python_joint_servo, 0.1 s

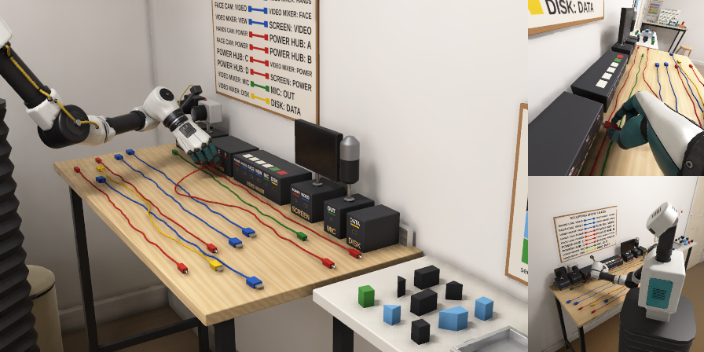R joints 21 19 67 -28 -86 131, 471 -530 46, 39 -29 -87, -59 -81 0, 2, tips 15 34 124, 16 57 125, 7 44 64, -10 43 57, -22 41 52. Torso joints 415. Base. Camera -1143 -1429 600, 86 40 -31, 41 -91 -3
arm.servo_j([0.367, 0.329, 1.161, -0.492, -1.497, 2.289])
arm.gripper.move(0.002)
arm.move_thumb(0.015, 0.034, 0.124)
arm.move_index(0.016, 0.057, 0.125)
arm.move_middle(0.007, 0.044, 0.064)
arm.move_ring(-0.010, 0.043, 0.057)
arm.move_little(-0.022, 0.041, 0.052)
torso.move(0.415)
base.move(0.000, 0.000, 0.000)

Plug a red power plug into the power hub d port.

arm.servo_j([0.374, 0.331, 1.150, -0.492, -1.493, 2.289])
arm.gripper.move(0.000)
arm.move_thumb(0.016, 0.040, 0.123)
arm.move_index(0.016, 0.052, 0.124)
arm.move_middle(0.006, 0.044, 0.064)
arm.move_ring(-0.010, 0.042, 0.056)
arm.move_little(-0.021, 0.041, 0.052)
